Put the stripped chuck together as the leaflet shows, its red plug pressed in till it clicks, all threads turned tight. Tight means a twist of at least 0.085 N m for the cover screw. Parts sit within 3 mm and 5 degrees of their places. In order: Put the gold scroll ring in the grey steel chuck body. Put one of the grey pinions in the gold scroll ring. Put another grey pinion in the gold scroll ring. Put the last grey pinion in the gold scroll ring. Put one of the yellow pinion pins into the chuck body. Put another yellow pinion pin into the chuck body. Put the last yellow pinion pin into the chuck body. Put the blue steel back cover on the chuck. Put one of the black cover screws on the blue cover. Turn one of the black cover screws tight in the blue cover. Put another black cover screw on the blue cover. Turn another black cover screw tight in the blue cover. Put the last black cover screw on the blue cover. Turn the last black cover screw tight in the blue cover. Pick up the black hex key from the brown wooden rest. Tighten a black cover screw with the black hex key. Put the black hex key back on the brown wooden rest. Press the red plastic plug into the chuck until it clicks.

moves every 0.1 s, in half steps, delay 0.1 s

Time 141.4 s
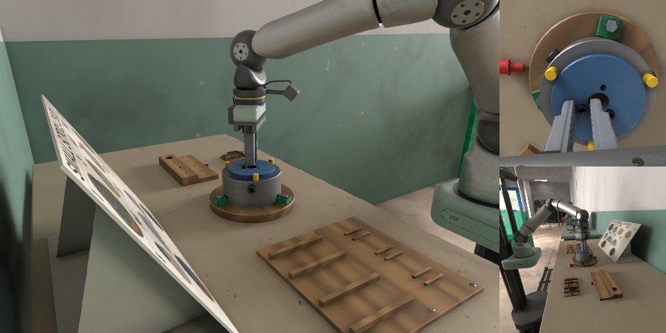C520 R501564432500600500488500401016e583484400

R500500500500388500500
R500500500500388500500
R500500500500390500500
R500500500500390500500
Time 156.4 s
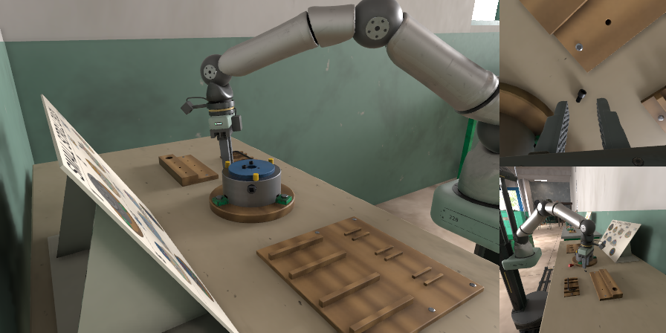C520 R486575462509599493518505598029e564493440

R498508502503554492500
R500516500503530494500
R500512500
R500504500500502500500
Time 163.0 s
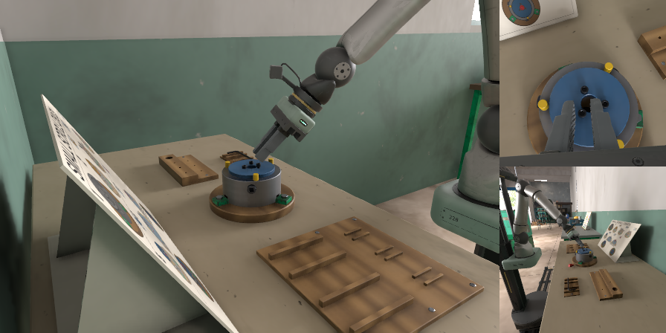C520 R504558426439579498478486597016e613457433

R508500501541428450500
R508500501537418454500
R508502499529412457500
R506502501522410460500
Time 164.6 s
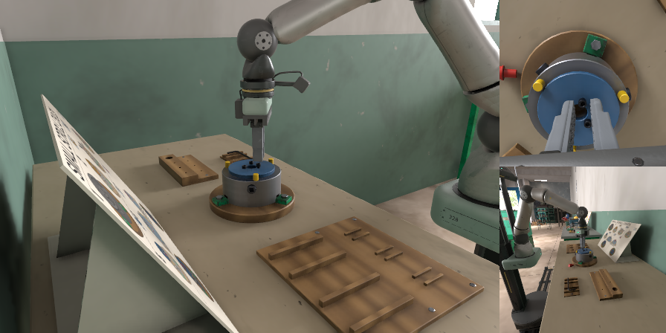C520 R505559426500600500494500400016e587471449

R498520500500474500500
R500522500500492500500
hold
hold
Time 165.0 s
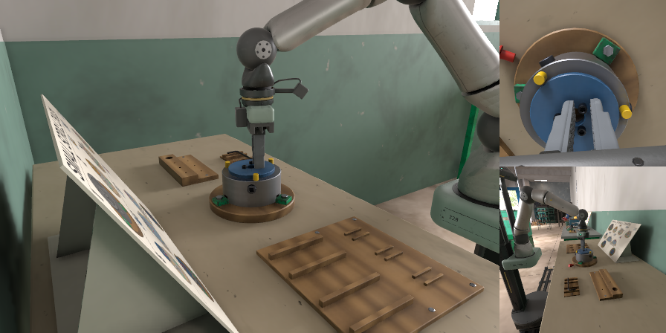C520 R505563426500600500513500401016e585472451

hold
R498500500500500500484
hold
R500500500
hold
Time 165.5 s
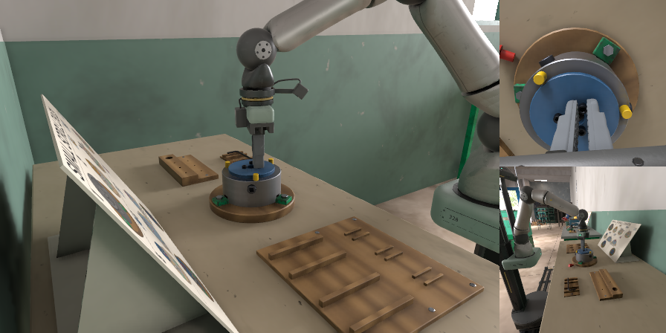C520 R504563426500600500513500401009e585472451

R500500500500526500500
R500500500500572500500
R500500500500602500500
R500500500500612500500
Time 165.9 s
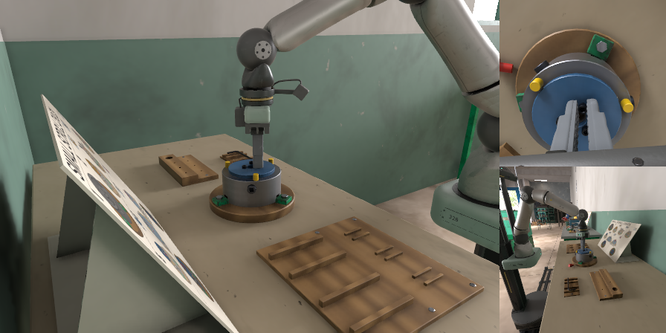C520 R504563426500600500487500401009e585472449

R500500500500614500500
R500500498500614500500
R500500498500612500500
R500500498500612500500
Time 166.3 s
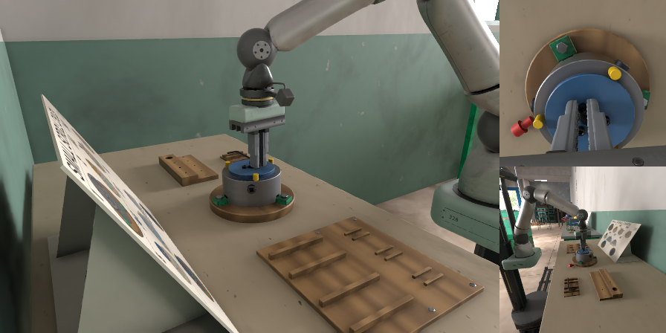C520 R504563426500600500416500445009e586470443

R500500498500612500500
R500500498500614500500
R498500498500614500500
R498500498500612500500
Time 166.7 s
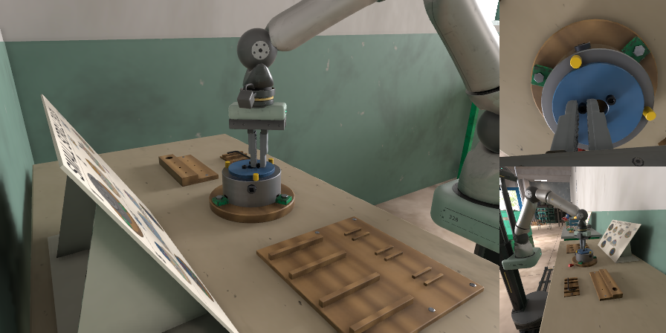C520 R505563426500600500404500528009e587470437

R498500498500612500500
R498500498500614500500
R498500500500614502500
R498500500500612502500
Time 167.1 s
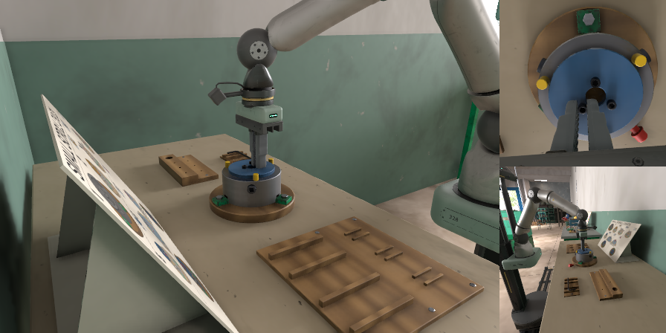C520 R505563426500600500460500592009e588470432

R498500500500614500500
R498500500500614500500
R498500500500612500500
R498500500500612500500
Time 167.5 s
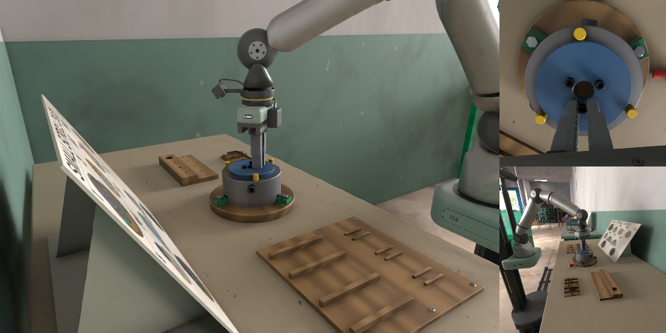C520 R505563426500600500544500590009e588470426

R498500500500614502500
R498500500500614502500
R498500500500614500500
R498500500500612500500
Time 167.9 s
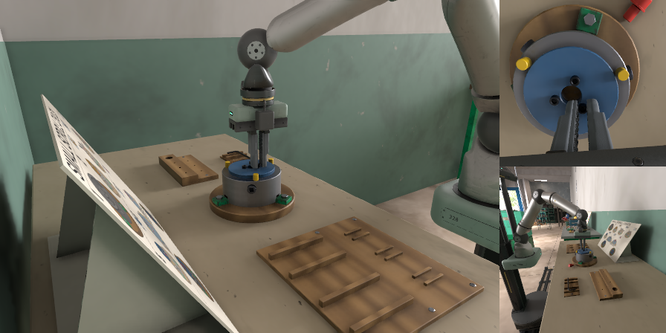C520 R505563426500600500597500524009e588471420

R500500500500612500500
R500500500500614500500
R500500500500614500500
R500500500500612500500
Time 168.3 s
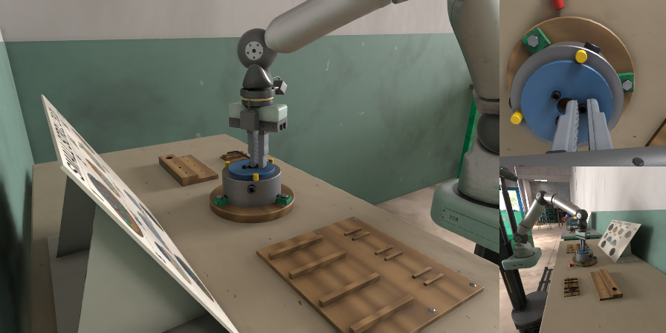C520 R504563426500600500581500442009e588473414

R500500500500612500500
R500500500500614500500
R500500500500588500500
R500500500500542500500
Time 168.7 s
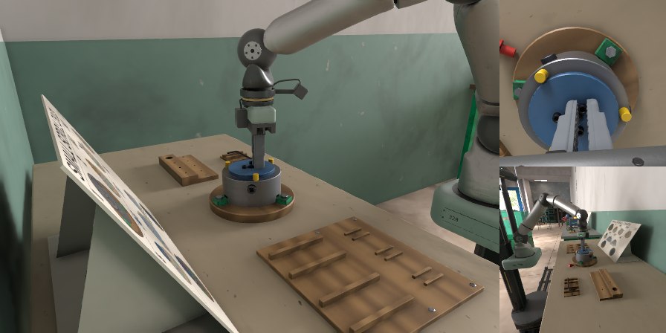C520 R504563426500600500519500402009e588476407

hold
hold
R500500500500500500510
R500500500500500500507
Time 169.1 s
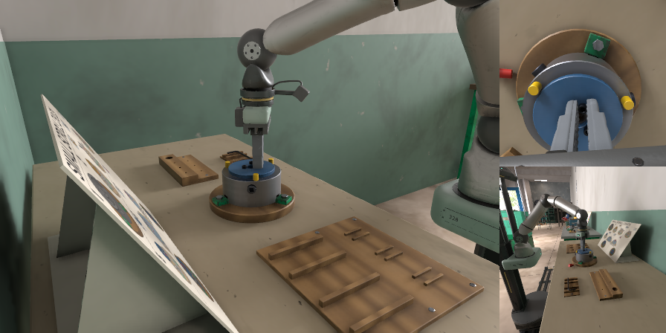C520 R504563426500600500490500401009e588477405

hold
hold
R500500500500492500500
R500500500500452500500
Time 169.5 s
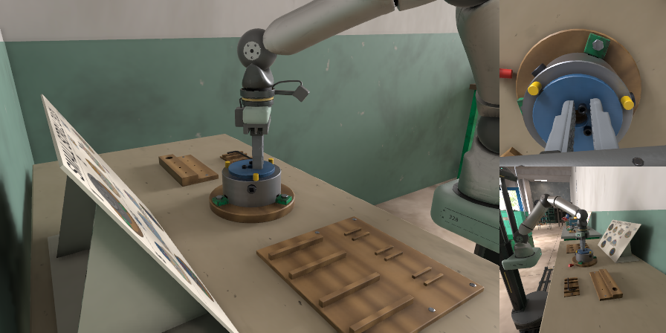C520 R504563426500600500489500401016e588477405

R500500500500408500500
R500500500500390500500
R500500500500386500500
R500500500500386500500
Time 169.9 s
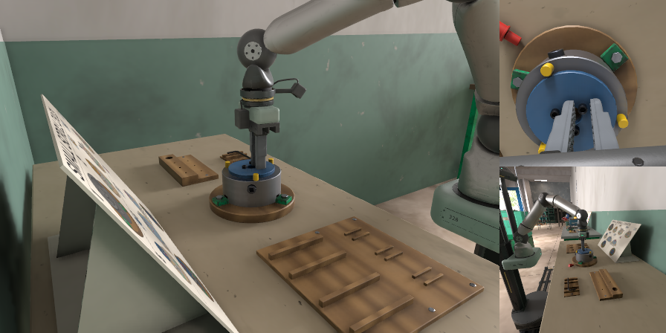C520 R504563426500600500546500411016e588474410

R500500500500386500500
R500500500500386500500
R500500500500388500500
R500498500500388500500
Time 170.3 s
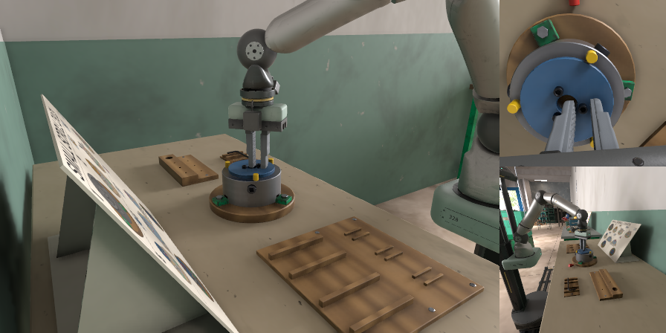C520 R504563426500600500598500478016e588472417

R500498500500386500500
R500500500500386500500
R500500500500388500500
R500500500500388500500
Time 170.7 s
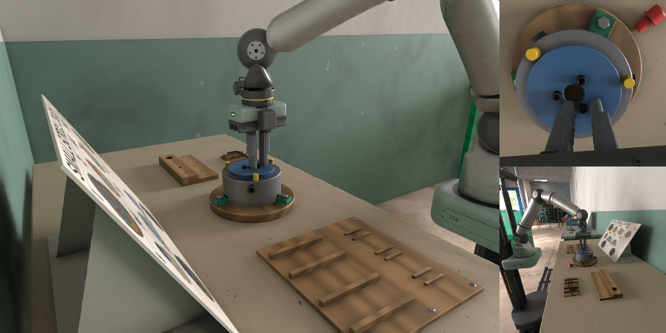C520 R504563426500600500580500561016e588471423

R500500500500386500500
R500500500500386500500
R500500502500386500500
R500502500500386500500
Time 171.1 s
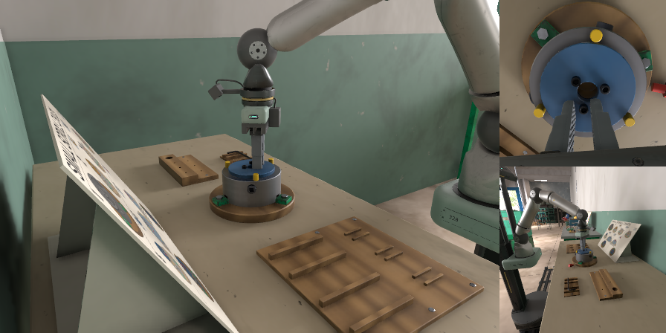C520 R504563426500600500505500600016e588470429

R500500500500388500500
R500500500500388500500
R500500500500386500500
R500500500500386500500
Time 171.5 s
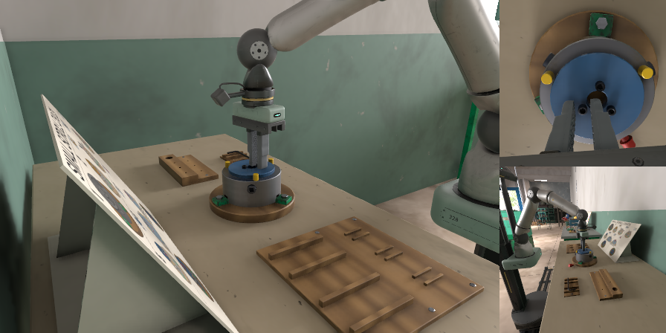C520 R504563426500600500427500569016e587470435

R500500500500388500500
R500500500500388500500
R500500500500386500500
R500500500500386502500
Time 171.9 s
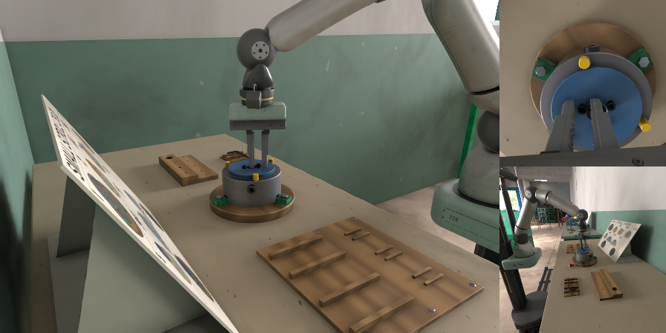C520 R504563426500600500401500489016e587470440

R500500500500386502500
R500500500500386500500
R500500500500386500500
R500500500500386500500
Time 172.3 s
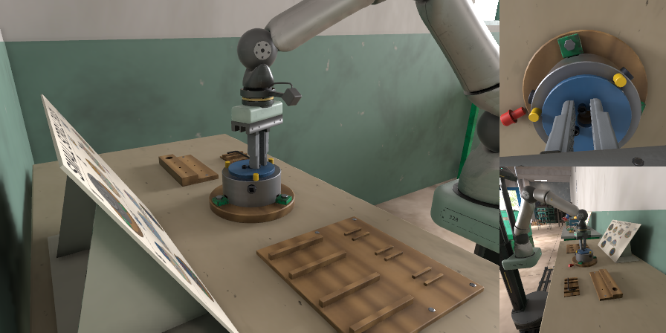C520 R504563426500600500436500423016e586471446

R500500500500396500500
R500502500500436500500
R500500500500478500500
hold
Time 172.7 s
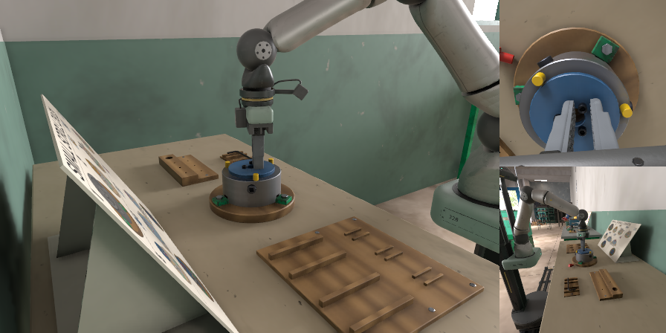C520 R504563426500600500510500401016e585472451

hold
R500500500500500500485
hold
hold
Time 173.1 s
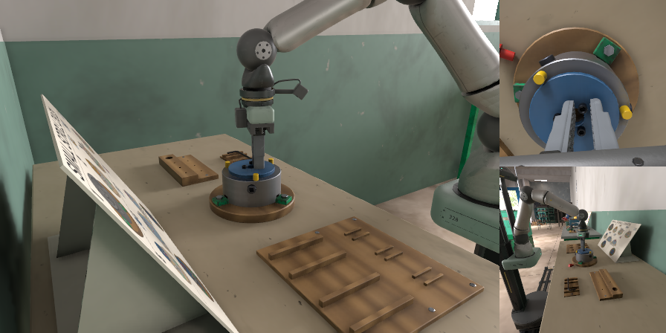C520 R504563426500600500514500401011e585472451

hold
R500500500500508500500
R500500500500550500500
R500500500500592500500
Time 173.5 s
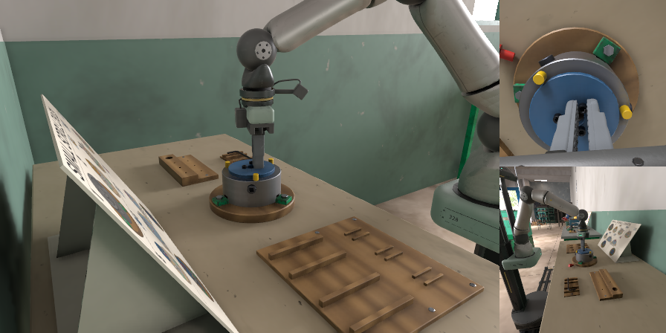C520 R504563426500600500514500401009e585472451

R500500500500610500500
R500500500500612500500
R500500498500612500500
R500500498500614500500
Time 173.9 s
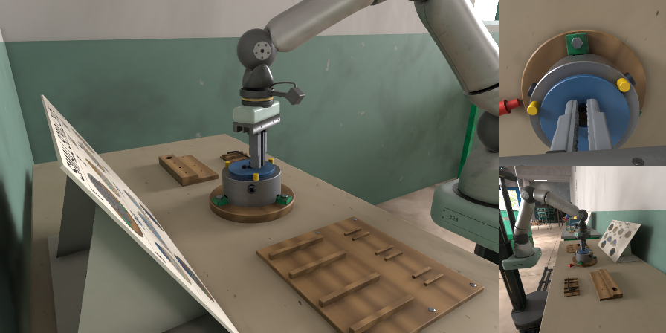C520 R504563426500600500439500421009e586471445

R500500498500614500500
R500500498500614500500
R500500498500614500500
R500500498500612500500
